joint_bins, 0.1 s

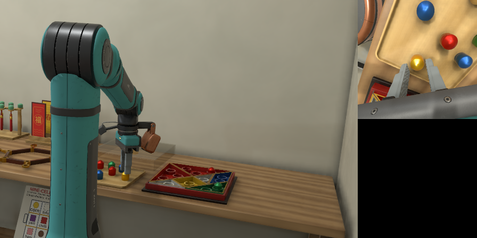R joints -28 -7 119 0 67 60, 506 237 43, 0 0 -100, 53 85 0, 31. Camera -536 -620 468, 83 53 -18, 54 -84 7

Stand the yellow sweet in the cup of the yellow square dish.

128 128 128 128 128 128 72
